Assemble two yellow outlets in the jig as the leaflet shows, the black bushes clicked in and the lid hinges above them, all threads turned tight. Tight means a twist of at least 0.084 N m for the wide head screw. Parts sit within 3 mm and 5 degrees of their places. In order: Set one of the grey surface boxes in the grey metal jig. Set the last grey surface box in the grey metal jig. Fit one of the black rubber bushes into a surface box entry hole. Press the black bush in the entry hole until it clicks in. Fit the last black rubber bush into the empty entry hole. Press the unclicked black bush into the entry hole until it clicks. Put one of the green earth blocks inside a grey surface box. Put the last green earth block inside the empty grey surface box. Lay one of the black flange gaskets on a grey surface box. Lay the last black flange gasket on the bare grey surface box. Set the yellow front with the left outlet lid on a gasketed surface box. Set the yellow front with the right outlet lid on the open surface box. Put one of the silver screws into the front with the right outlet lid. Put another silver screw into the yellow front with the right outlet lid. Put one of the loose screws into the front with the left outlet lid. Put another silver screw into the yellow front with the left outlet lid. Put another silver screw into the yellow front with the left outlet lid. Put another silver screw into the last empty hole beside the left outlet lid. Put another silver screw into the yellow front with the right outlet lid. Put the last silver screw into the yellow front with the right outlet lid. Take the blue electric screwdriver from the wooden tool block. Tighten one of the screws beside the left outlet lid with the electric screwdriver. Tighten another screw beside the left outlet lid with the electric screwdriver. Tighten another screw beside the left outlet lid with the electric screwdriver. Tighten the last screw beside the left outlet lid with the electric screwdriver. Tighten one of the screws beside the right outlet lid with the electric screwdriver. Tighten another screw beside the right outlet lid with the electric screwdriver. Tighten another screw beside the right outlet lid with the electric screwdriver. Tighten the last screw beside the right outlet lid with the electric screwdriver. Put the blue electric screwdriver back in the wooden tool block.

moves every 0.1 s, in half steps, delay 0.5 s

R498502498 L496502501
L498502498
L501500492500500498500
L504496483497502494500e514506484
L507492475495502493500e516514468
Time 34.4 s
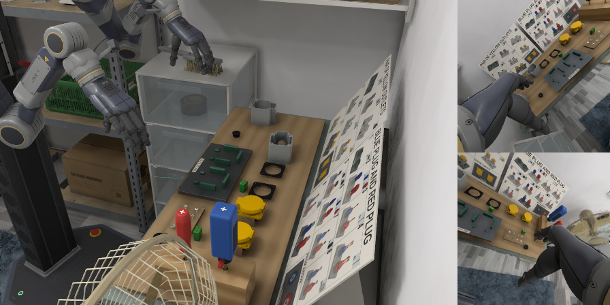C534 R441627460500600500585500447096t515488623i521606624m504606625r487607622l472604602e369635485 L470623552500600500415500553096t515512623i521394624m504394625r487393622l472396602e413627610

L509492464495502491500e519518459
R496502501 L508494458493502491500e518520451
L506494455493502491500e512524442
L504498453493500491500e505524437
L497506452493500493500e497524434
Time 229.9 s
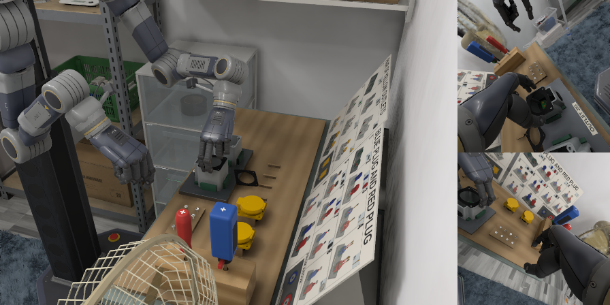C534 R449643438500600500595500468026t515518624i515575625m506543574r490541566l479539560e374641477 L489661485500600500533500594065t515493624i524413625m506413625r490460566l479461559e454632565

Li500503500m500503500
Lt500498500i500501500m500501500
Lt500499500i500502500m500502500
Lt500498500i500501500m501500500
Lr500500499
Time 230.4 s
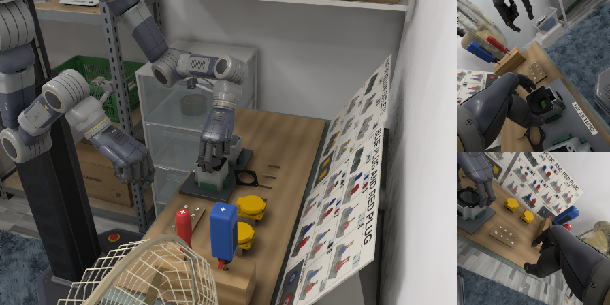C534 R449643438500600500595500468026t515518624i515575625m506543574r490541566l479539560e374641477 L489661485500600500533500594063t515492624i523414625m506414625r490460566l479461559e454632565

Ll500500499
hold
Lt500498500m499501500
L500502500500498500500
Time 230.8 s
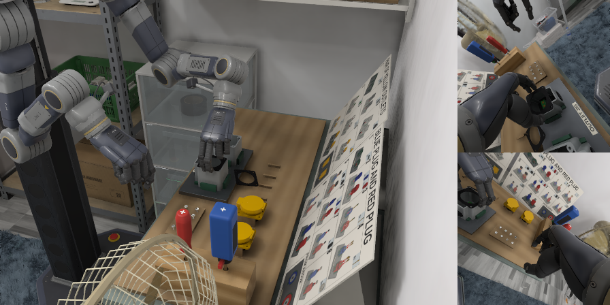C534 R449643438500600500595500468026t515518624i515575625m506543574r490541566l479539560e374641477 L489661485500600500533500594060t515491624i524416625m506415625r490460566l479461559e454632565

L500502500500496500500i500501500
L500502500500494500500
hold
L501500502500498500500
hold
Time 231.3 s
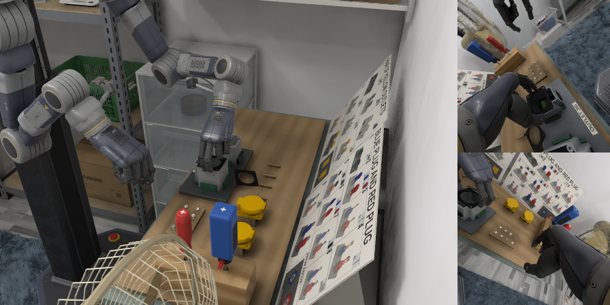C534 R449643438500600500595500468026t515518624i515575625m506543574r490541566l479539560e374641477 L489661485500600500533500595059t515490624i524416625m506415625r490460565l479461558e454632565

hold
L498502501i500501500
hold
hold
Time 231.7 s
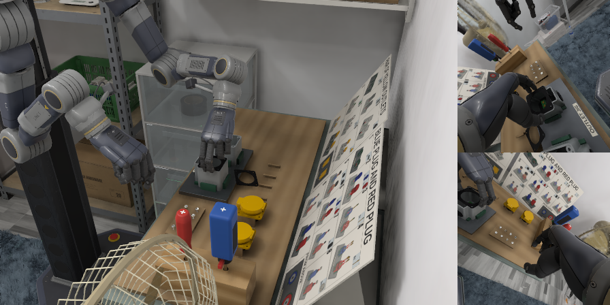C534 R449643438500600500595500468026t515518624i515575625m506543574r490541566l479539560e374641477 L490661485500600500529500596059t515490624i524416625m506416625r490460565l479461558e454632565

Lt500499500
Lt500501500i500499500m500499500
Lt500504500i500497500m500498500r500500501l500500501
Lm500497500
Lt500503500
Li500499500
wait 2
L498480501t500503500i500497500m500497500
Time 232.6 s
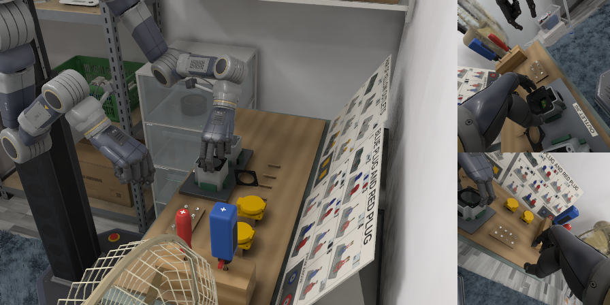C534 R449643438500600500595500468026t515518624i515575625m506543574r490541566l479539560e374641477 L490661484500600500529500596065t515493624i524413625m506413625r490460566l479461559e454632565

L501458502500498500500
L509450503501494502500
L520456504504488505500
L535474504507482508500
L546494507510476512500
L550506508510472514500
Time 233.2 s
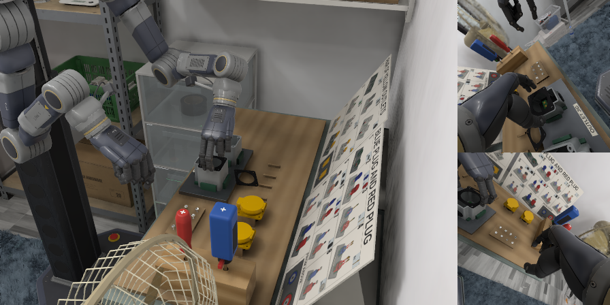C534 R449643438500600500595500468026t515518624i515575625m506543574r490541566l479539560e374641477 L490655485500600500528500596070t515496624i524411625m506410625r490460566l479461559e455631565

L550514508510472514500
L549532508510472514500
L547550509508474512500
L536564508507480508500
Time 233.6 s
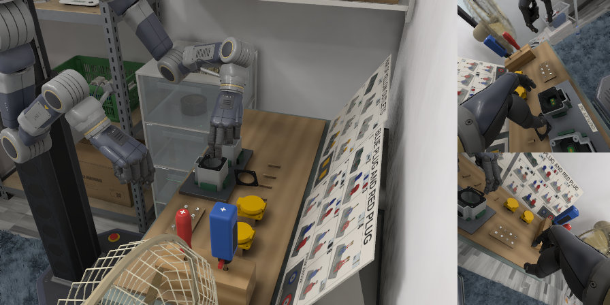C534 R449643438500600500595500468026t515518624i515575625m506543574r490541566l479539560e374641477 L497650486494600505516497599071t515496624i524410625m506410625r490460566l479461559e461627563

L523568506504486507500
L507554504501492504500
L497534503
L495520504
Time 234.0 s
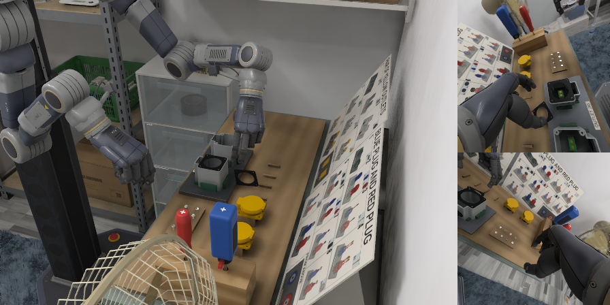C534 R449643438500600500595500468026t515518624i515575625m506543574r490541566l479539560e374641477 L508657487481598509496490599071t515496624i524410625m506410625r490460566l479461559e465623560

L497512503
hold
L498502501
hold
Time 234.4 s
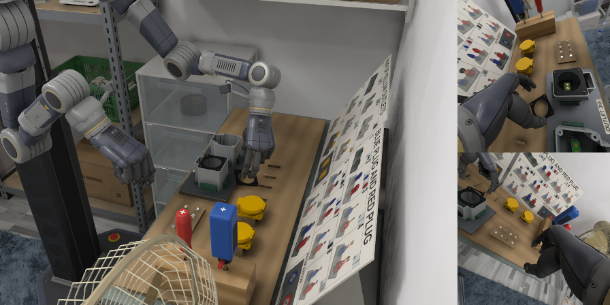C534 R449643438500600500595500468026t515518624i515575625m506543574r490541566l479539560e374641477 L511668488477597510489487599071t515496624i524410625m506410625r490460566l479461559e465623559

hold
L495516504e502500506
L491530505502500499500
L491530505
L491526505
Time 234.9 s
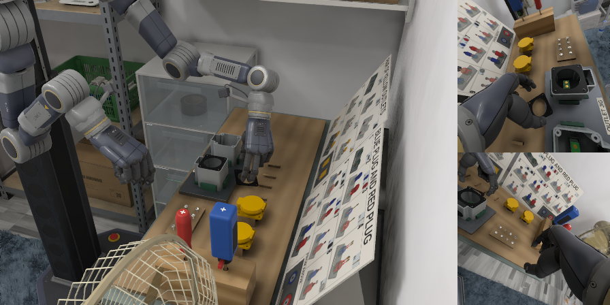C534 R449643438500600500595500468026t515518624i515575625m506543574r490541566l479539560e374641477 L510670488477597510489487599071t515496624i524410625m506410625r490460566l479461559e464624559

L493524504
L494520502
L496512501
hold
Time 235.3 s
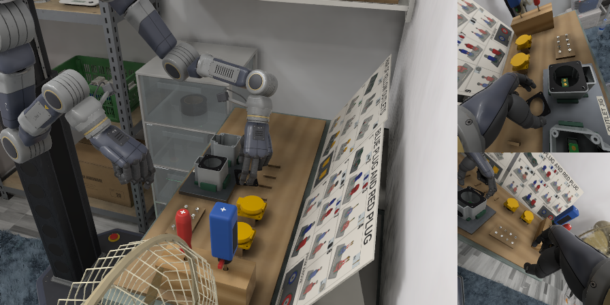C534 R449643438500600500595500468026t515518624i515575625m506543574r490541566l479539560e374641477 L509675489477597511489486598071t515496624i524410625m506410625r490460566l479461559e463625560

hold
Lt500494500i500505500m500505500
hold
Li500505500
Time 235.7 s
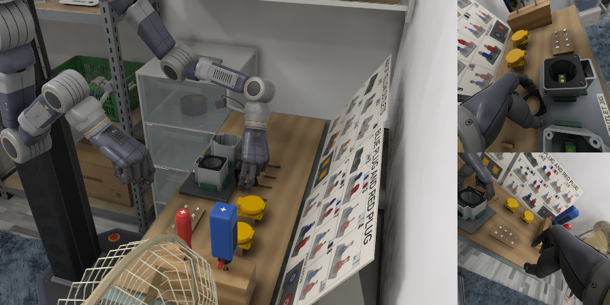C534 R449643438500600500595500468026t515518624i515575625m506543574r490541566l479539560e374641477 L508678489477597511489487599071t515496624i524410625m506410625r490460566l479461559e462626560

Lt500497500i500501500m500500501
Lt500496500r500500499l500500499
Lm501500500
Lm501500500
Li500501500m500501500
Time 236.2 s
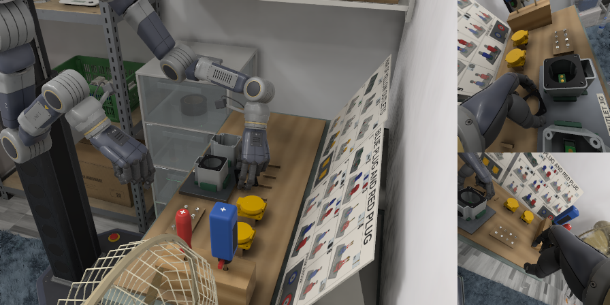C534 R449643438500600500595500468026t515518624i515575625m506543574r490541566l479539560e374641477 L508678489477597511489486598065t515494624i524415625m506414625r490460566l479461559e462626561

hold
Lt500497500
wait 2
L502488499
L505474496
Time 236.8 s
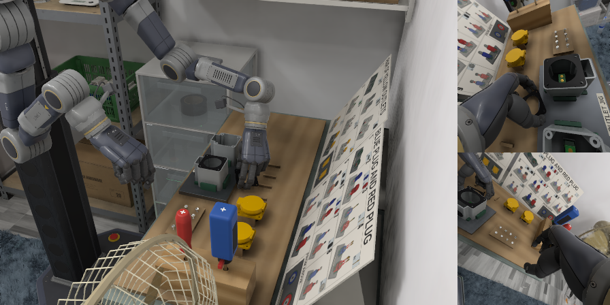C534 R449643438500600500595500468026t515518624i515575625m506543574r490541566l479539560e374641477 L508678489477597511489486598062t515493624i524416625m506415625r490460565l478461558e462626560

L507470496t500498500i500501500
L504474499498500501500m500501500r500500501l500500501
L502484499
L500494500
L500498500
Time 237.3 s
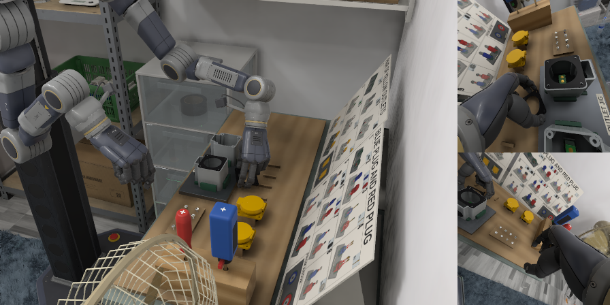C534 R449643438500600500595500468026t515518624i515575625m506543574r490541566l479539560e374641477 L509674489477597511489486598059t515490624i524416625m506416625r490460565l478461558e463625560

hold
hold
hold
L504506505493512496500t500508500i500492500m500492500
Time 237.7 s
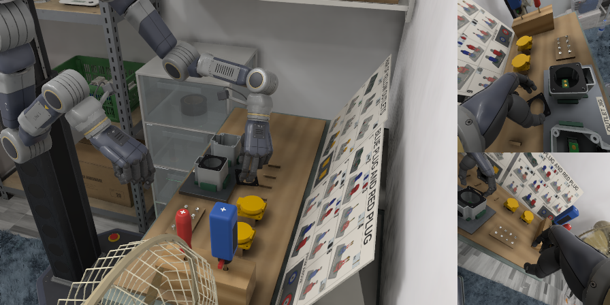C534 R449643438500600500595500468026t515518624i515575625m506543574r490541566l479539560e374641477 L510671489477597510489487599058t515490624i524417625m506416625r490460566l478461559e464624560

L509510508487524491500t500510500i500490500m500490500
L511510509484526490500
L511510509484526490500
L506514506488520493500
L501516504493512496500
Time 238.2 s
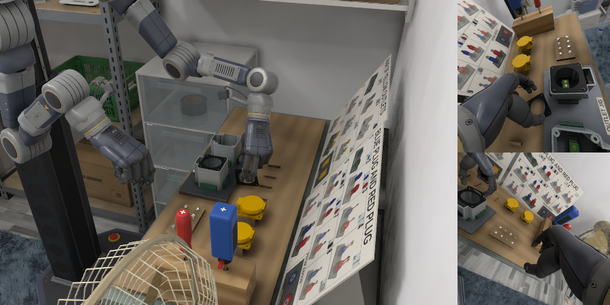C534 R449643438500600500595500468026t515518624i515575625m506543574r490541566l479539560e374641477 L510671488477597510490488599058t515490624i524417625m506416625r490460566l478461559e464624560

L499518502
L496520501
L494522502
L496518501
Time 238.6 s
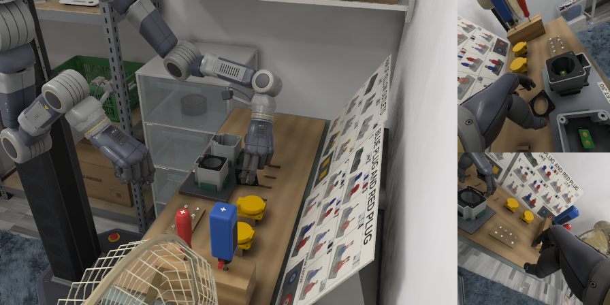C534 R449643438500600500595500468026t515518624i515575625m506543574r490541566l479539560e374641477 L513674490486599502511500599077t515499624i524407625m506407625r490460566l478461559e465623561

L498512501
L498506501
hold
hold
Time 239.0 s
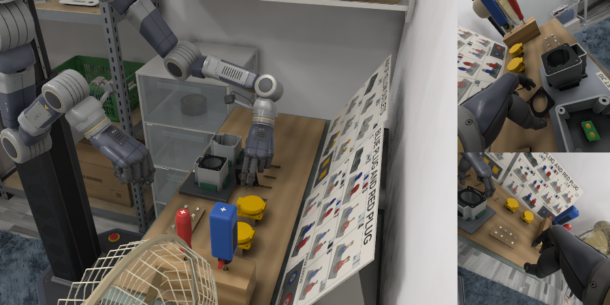C534 R449643438500600500595500468026t515518624i515575625m506543574r490541566l479539560e374641477 L513678490486599501513501599078t515499624i524407625m506407625r490460566l478461559e465624560

hold
Lt500493500i500505500m500505500
hold
Lt500494500i500505500m500505500
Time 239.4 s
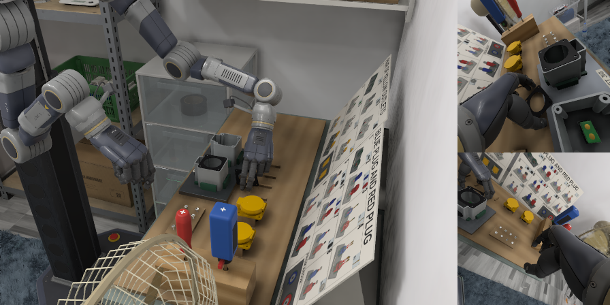C534 R449643438500600500595500468026t515518624i515575625m506543574r490541566l479539560e374641477 L512679490487599501513501599078t515499624i524407625m506407625r490460566l478461559e464624560

Lt499495500i500505500m500505500
Li500505500m500505500
Lt500498500i500501500m500501500
Lm500498500
Lr500500499l501500499
Lt501498500i500502500m500499500
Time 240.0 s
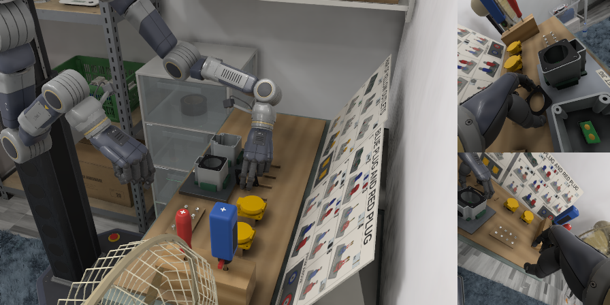C534 R449643438500600500595500468026t515518624i515575625m506543574r490541566l479539560e374641477 L512679490486599501513501599066t516493624i524412625m506411625r490460566l478461559e464624560

Lm500501500
hold
L500496500
L502484499
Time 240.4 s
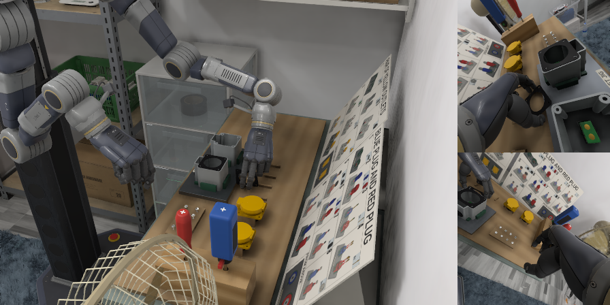C534 R449643438500600500595500468026t515518624i515575625m506543574r490541566l479539560e374641477 L512679490486599501513501599063t515492624i524413625m506413625r490460566l478461559e464624560

L502474499
L501476502501500502500
L501482502
L500490500
L500496500t500498500
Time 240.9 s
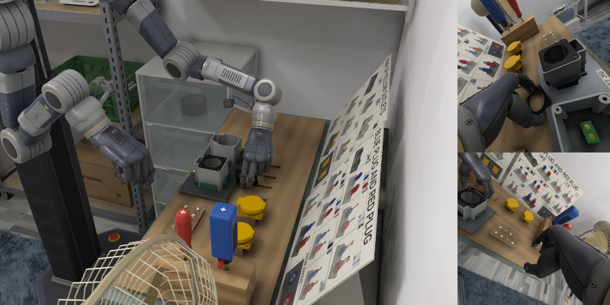C534 R449643438500600500595500468026t515518624i515575625m506543574r490541566l479539560e374641477 L513679490486599501513501599063t515491624i524414625m506414625r490460565l479461558e465624560

hold
hold
hold
L498480501
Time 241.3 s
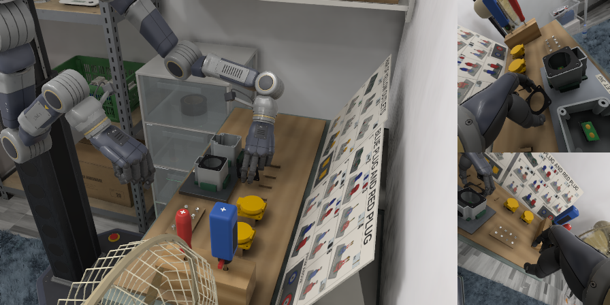C534 R449643438500600500595500468026t515518624i515575625m506543574r490541566l479539560e374641477 L513674490486599501513501599062t515491624i524414625m506414625r490460565l479461558e465623560

L497456503
L493440511499506496500m500501500
L486434517498510494500
L484430524498512494500e508496520
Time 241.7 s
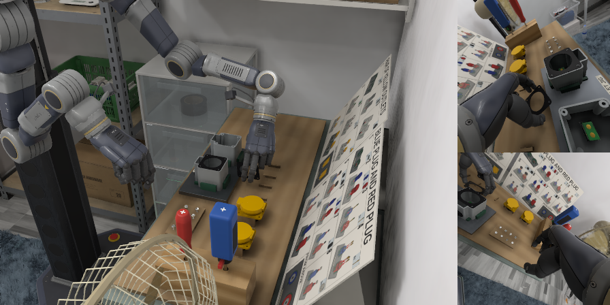C534 R449643438500600500595500468026t515518624i515575625m506543574r490541566l479539560e374641477 L513673490485599501513501599062t515491624i524414625m506414625r490460565l479461558e466623560

L482434529498514494500e507496523
L474448539497520490500e497504526
L465466550494526487500
L461486558491530486500
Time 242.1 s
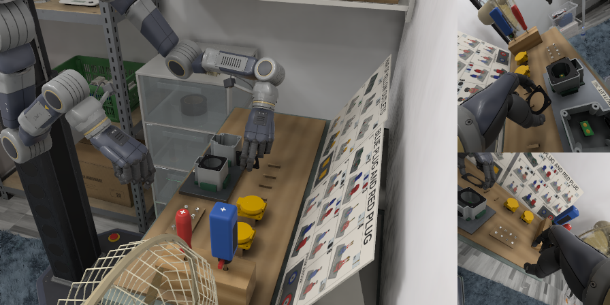C534 R449643438500600500595500468026t515518624i515575625m506543574r490541566l479539560e374641477 L512659492489599501518501598062t515491624i524414625m506414625r490460565l479461558e466623563

L460504560491530486500
L465524555491528486500
L470538547493524490500
L482540529496516495500
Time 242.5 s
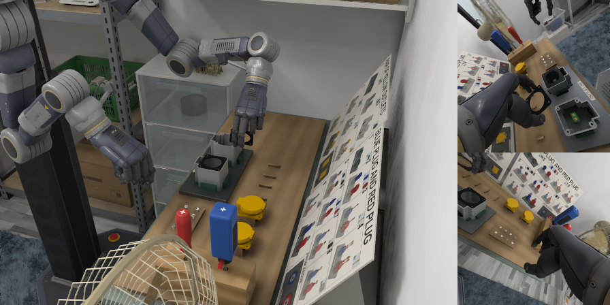C534 R449643438500600500595500468026t515518624i515575625m506543574r490541566l479539560e374641477 L507649500496600499531502595062t515491624i524414625m506414625r490460565l479461558e464625569

L491534511
L497524503500502500500
L498514501
hold
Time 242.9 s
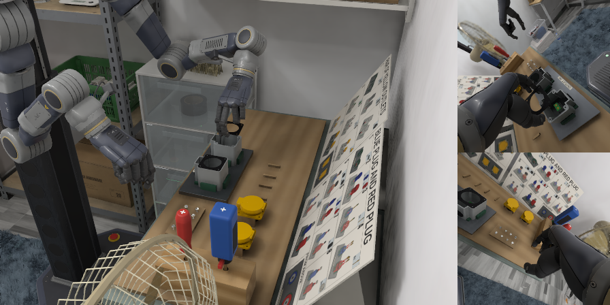C534 R449643438500600500595500468026t515518624i515575625m506543574r490541566l479539560e374641477 L499654513506599491552504585062t515491624i524414625m506414625r490460565l479461558e455631576

L498502501
hold
hold
L500508500499498498500
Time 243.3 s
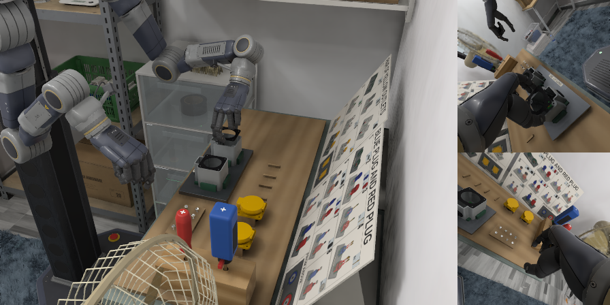C534 R449643438500600500595500468026t515518624i515575625m506543574r490541566l479539560e374641477 L499658513506599491554504584062t515491624i524414625m506414625r490460565l479461558e452633576

L500514500
L499516502
L499516502
L498512501
hold
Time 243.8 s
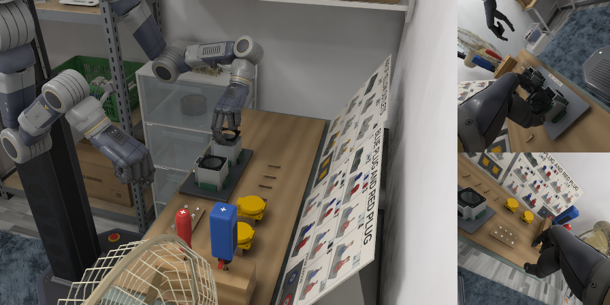C534 R449643438500600500595500468026t515518624i515575625m506543574r490541566l479539560e374641477 L499659513507599491553504585062t515491624i524414625m506414625r490460565l479461558e452633576

hold
L498504501t500499500i500501500
Lt500499500i501500500
Lt500502500i500498500m500498500
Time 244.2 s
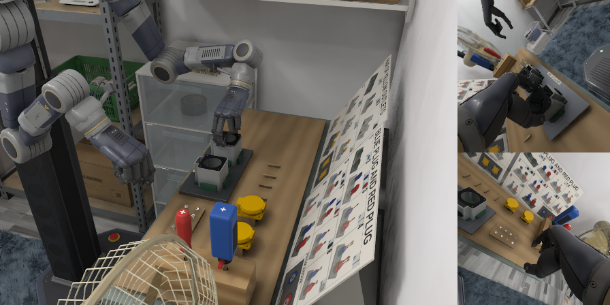C534 R449643438500600500595500468026t515518624i515575625m506543574r490541566l479539560e374641477 L499661513507599491553504585062t515491624i524414625m506414625r490460565l479461558e451634576

Lt500503500i500497500m500497500
Lt500503500
Li500498500
hold
hold
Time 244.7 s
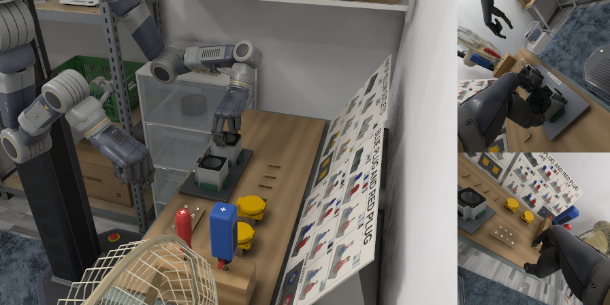C534 R449643438500600500595500468026t515518624i515575625m506543574r490541566l479539560e374641477 L499661513507599491553504585063t515491624i524413625m506414625r490460565l479461558e451634576

Lt500501500i500501500
Lr500500501l500500501
hold
hold
